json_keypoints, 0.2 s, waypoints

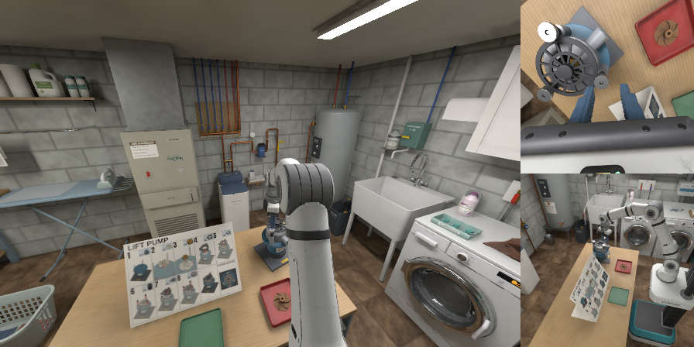R 609 -139 260, 0 0 -100, -91 42 0, 36. Base. Camera 12 121 780, 87 -29 -39, -32 -95 0
{"arm": {"points": [608.3, -139.3, 379.5, 633.9, -151.0, 259.6, 583.4, -127.6, 259.5]}, "base": [0.0, 0.0, 0.000]}

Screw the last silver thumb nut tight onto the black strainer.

{"arm": {"points": [563.7, -138.1, 407.2, 610.8, -148.3, 287.3, 517.2, -127.8, 287.1]}, "base": [0.0, 0.1, -0.001]}
